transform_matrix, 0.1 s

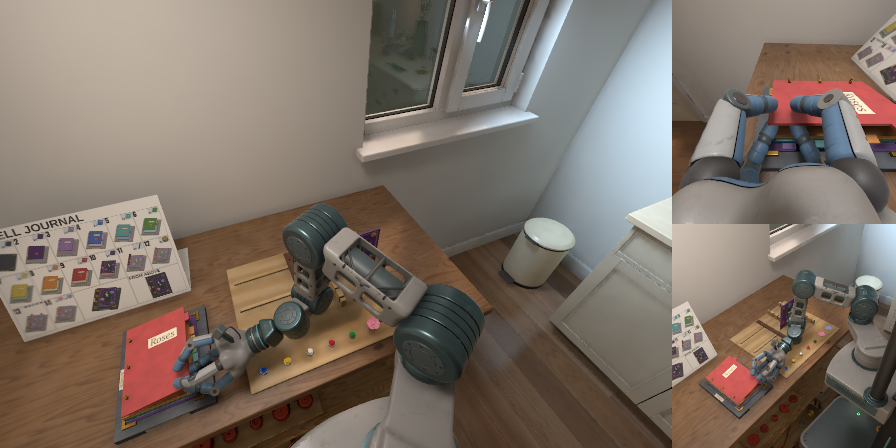R 379 361 81, -5 96 -26, 73 -15 -67, 30, tips 0 -24 157, 24 0 157, 0 25 157, -24 0 157. Base. Camera 18 136 794, 69 -24 -69, -33 -94 0
matrix: 0.680 0.731 -0.046 0.379 0.223 -0.147 0.964 0.361 0.698 -0.666 -0.264 0.081; gripper: 0.030; thumb: 0.000 -0.024 0.157; index: 0.024 0.000 0.157; middle: 0.000 0.025 0.157; ring: -0.024 0.000 0.157
base: 0.000 0.000 0.000

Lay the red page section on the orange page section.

matrix: 0.682 0.729 -0.047 0.380 0.229 -0.153 0.961 0.341 0.694 -0.667 -0.271 0.084; gripper: 0.031; thumb: 0.000 -0.023 0.157; index: 0.024 0.000 0.158; middle: 0.000 0.027 0.158; ring: -0.024 0.000 0.158
